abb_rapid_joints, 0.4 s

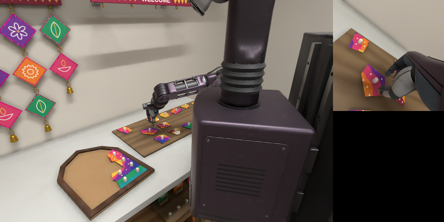R joints 96 100 -108 122 43 -70 81, 373 -468 830, 3 -3 -100, 67 -74 4, 14, tips 12 20 104, 13 58 106, 5 36 62, -9 34 55, -18 33 50. Torso joints 551. Base. Camera 89 328 1255, 23 -88 -40, -97 -24 -3
MoveAbsJ [95.9,99.8,-107.6,121.8,43.3,-70.1,81.2], vmax, fine, tool0;
g_MoveTo 14.3;
Set_thumb [12.5,20.3,104.5];
Set_index [13.0,58.0,105.6];
Set_middle [5.2,36.3,62.3];
Set_ring [-8.7,34.1,55.1];
Set_little [-17.7,32.9,49.8];
Set_torso [551.3];
Set_base [0.0,0.0,0.0];

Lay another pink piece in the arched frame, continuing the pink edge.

MoveAbsJ [100.1,105.0,-109.7,105.7,46.1,-66.3,74.3], vmax, fine, tool0;
g_MoveTo 14.4;
Set_thumb [12.6,20.5,104.5];
Set_index [12.9,58.2,105.6];
Set_middle [5.1,36.2,62.3];
Set_ring [-8.7,34.2,54.5];
Set_little [-17.3,32.9,49.9];
Set_torso [555.2];
